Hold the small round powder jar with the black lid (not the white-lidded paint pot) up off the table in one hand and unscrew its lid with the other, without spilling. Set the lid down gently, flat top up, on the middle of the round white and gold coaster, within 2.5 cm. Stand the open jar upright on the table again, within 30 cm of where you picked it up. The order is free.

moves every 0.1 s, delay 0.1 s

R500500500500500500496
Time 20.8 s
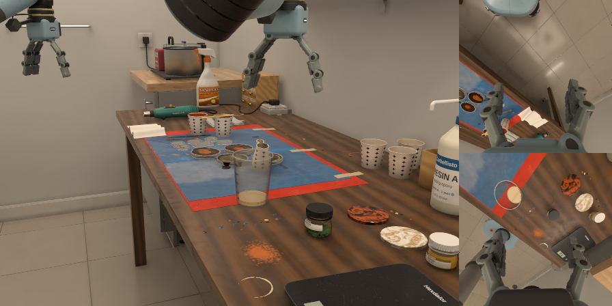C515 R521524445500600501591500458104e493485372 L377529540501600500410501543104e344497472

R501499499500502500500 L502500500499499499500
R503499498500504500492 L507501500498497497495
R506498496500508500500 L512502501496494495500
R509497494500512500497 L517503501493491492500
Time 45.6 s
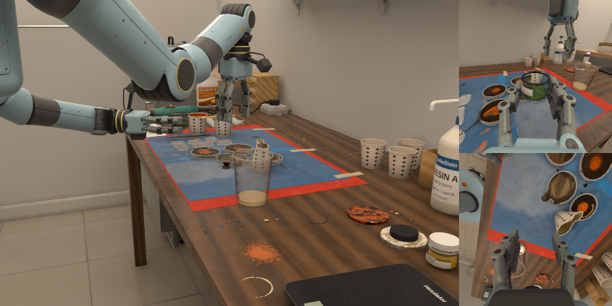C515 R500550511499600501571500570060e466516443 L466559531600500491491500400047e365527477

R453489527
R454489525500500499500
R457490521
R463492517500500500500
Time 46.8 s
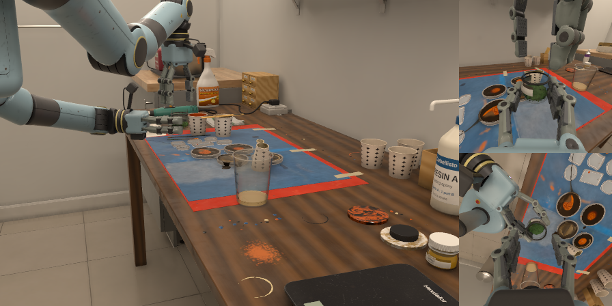C515 R463543531500600500571500570060e444506457 L466559531600500491491500400047e365527477

R500507501500500500497
R499514502500500500495
R500516501
R500512500
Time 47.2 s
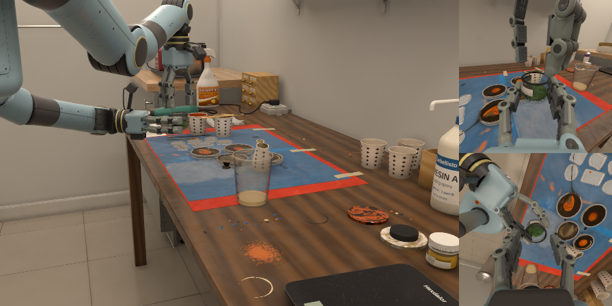C515 R463545532500600500571500570055e444506456 L466559531600500491491500400047e365527477

R500507499
hold
hold
R500499500501500500460
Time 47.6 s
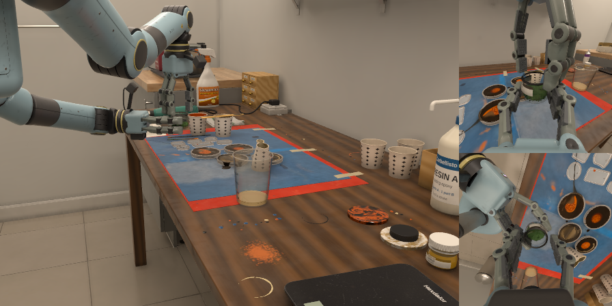C515 R463550532500600499571500570055e444507456 L466559531600500491491500400047e365527477

R500499500500500500460
R500499499500500500460
R500499500500500500460
R499499499500500500490
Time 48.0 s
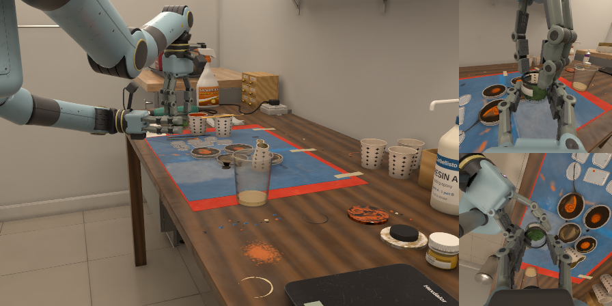C515 R463550532500600500571500570041e444507456 L466559531600500491491500400047e365527477

R499499499500500500490
R499499499500500500490
hold
R500499500
hold
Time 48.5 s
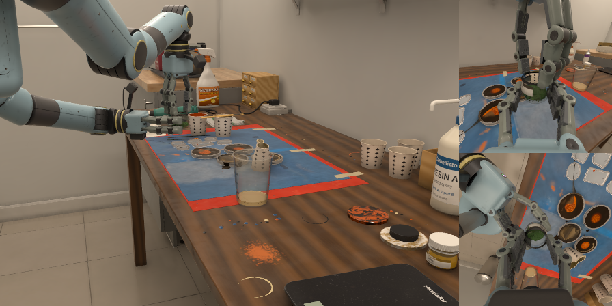C515 R463550532500600500571500570041e444508456 L465559530600500491491500400047e365527477

hold
hold
hold
L500500499500500500519
hold
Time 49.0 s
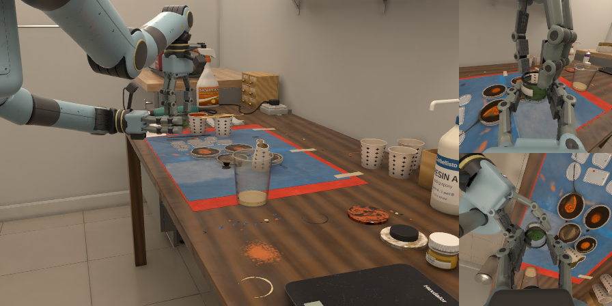C515 R463550532500600500571500570040e444507456 L466559531600500491491500400047e365527477

hold
L500499500
hold
hold
R502500498 L496499500
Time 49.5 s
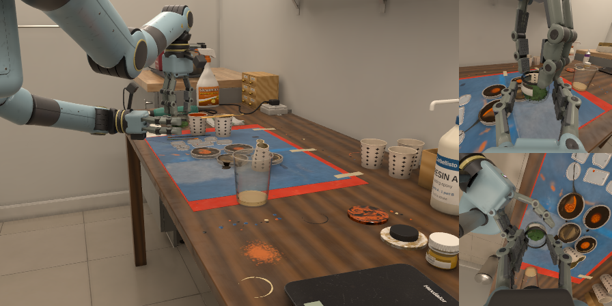C515 R463549532500600500571500570040e444507456 L466559531600500491491500400066e365527477

R508500495 L489499501
R515500490 L480500501
R521501487501500500500 L474500501
R527502483 L472500501
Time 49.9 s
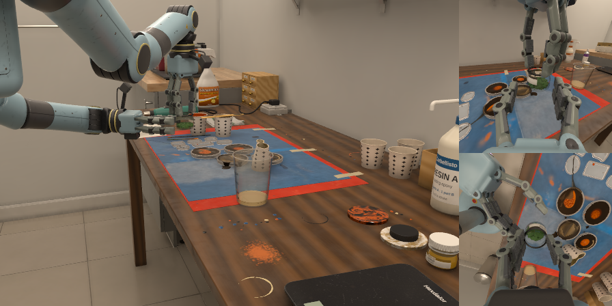C515 R468550529500600500571500570040e446509455 L460559531600500491491500400066e362530475

R534502480 L473499501
R539503477500500499500 L479499501
R542503476501500498500 L486500500
R543503475 L493499500
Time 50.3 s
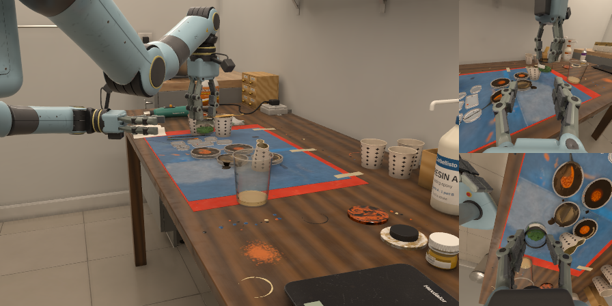C515 R483551520501600501571499570040e453515449 L449559532600500491491500400066e354536471

R544502474500501499500 L497500500
R543502473501501499500
R542502472
R541502470501500499500
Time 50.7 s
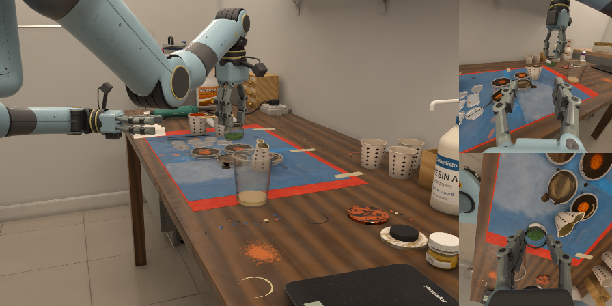C515 R501552509502600503572496570040e465520441 L448559532600500491491500400066e353537471

R540501469501500498500
R538501467502500499500
R536500465502501499500
R533502462502501499500
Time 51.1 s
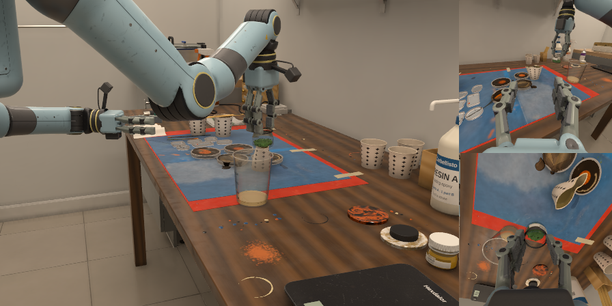C515 R518553495504600505572494569040e477523429 L448559532600500491491500400066e353537471

R530503460
R527505458501500500500
R524507456
R520510455
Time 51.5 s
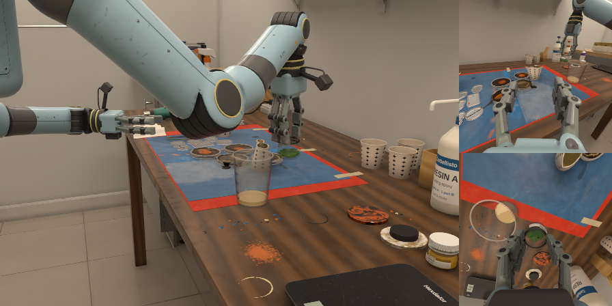C515 R530555478505600508572492569040e488525412 L448559532600500491491500400066e353537471

R517512454499499500500
R514513453498499500500
R511515453498500501500
R507516453498500502500
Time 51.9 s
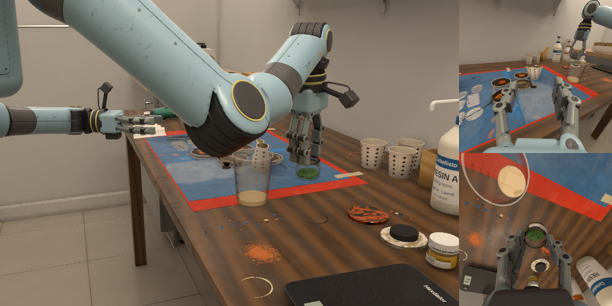C515 R537560460505600506571492570040e496525390 L448559532600500491491500400066e353537471

R504517454497500502500
R502518459497500502500
R500519465497501502500
R500519473497501502500
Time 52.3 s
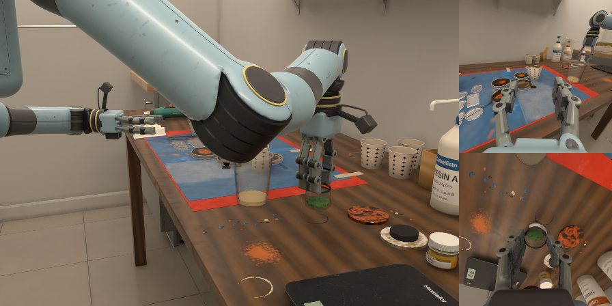C515 R539569439502600502572497570040e500519370 L448559532600500491491500400066e353537471

R500519483
R499517491
R499512497
R499507499
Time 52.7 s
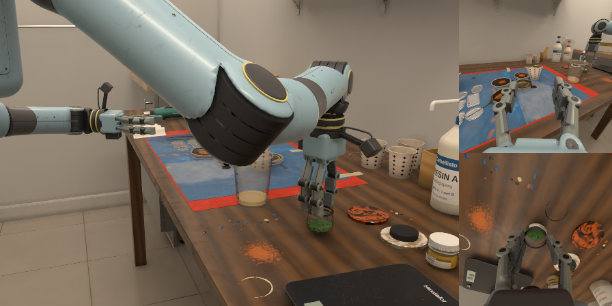C515 R539577433500600500572500569040e499518363 L448559532600500491491500400066e353537471

R500504500
hold
hold
hold
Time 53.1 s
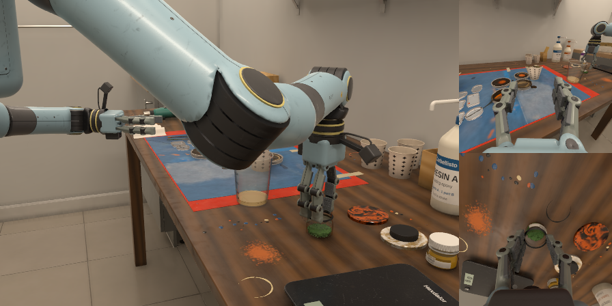C515 R539578433500600500572500569040e498519364 L448559532600500491491500400066e353537471

hold
hold
hold
R500499500500500500516
hold
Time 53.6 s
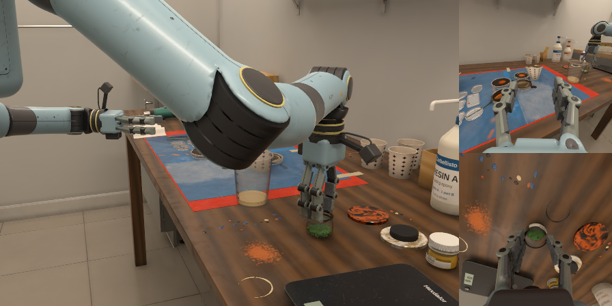C515 R539578433500600500572500569040e498519364 L448559532600500491491500400066e353537471

hold
hold
R499498500500500500503
R499490500
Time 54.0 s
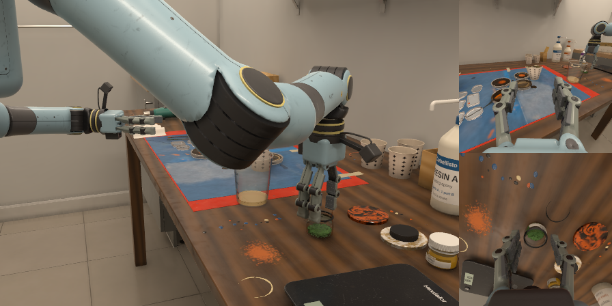C515 R539578433500600500572500569057e499519364 L448559532600500491491500400066e353537471

R500480500500500500504
R501469500
R501462500500500500503
R500460500
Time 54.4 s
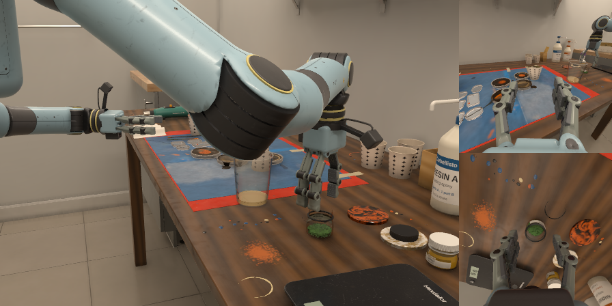C515 R539572433500600500572500569064e502515362 L448559532600500491491500400066e353537471

R499463500500500500503
R499472499
R499482499
R499492500
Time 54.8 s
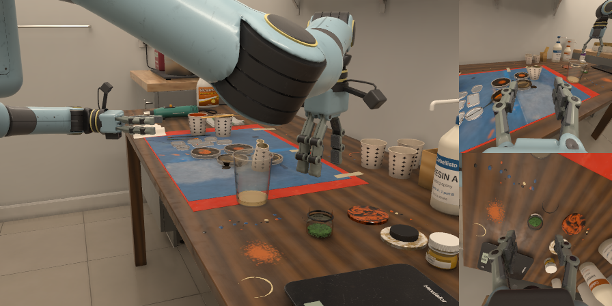C515 R539556433501600500572499569070e507505360 L448559532600500491491500400066e353537471

hold
R500500500
hold
hold
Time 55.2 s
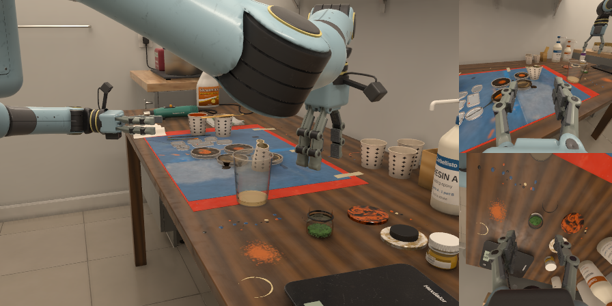C515 R538553433500600500572499569070e508504360 L448559532600500491491500400066e353537471

hold
hold
hold
hold
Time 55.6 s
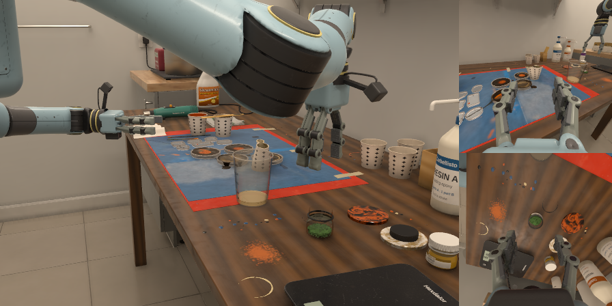C515 R538553433500600500572499569070e508504360 L448559532600500491491500400066e353537471

hold
hold
hold
hold
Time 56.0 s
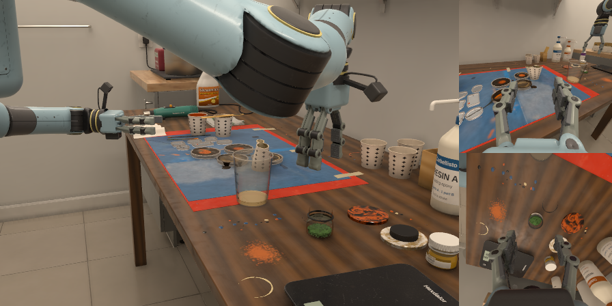C515 R538553433500600500572499569070e508504360 L448559532600500491491500400066e353537471

done
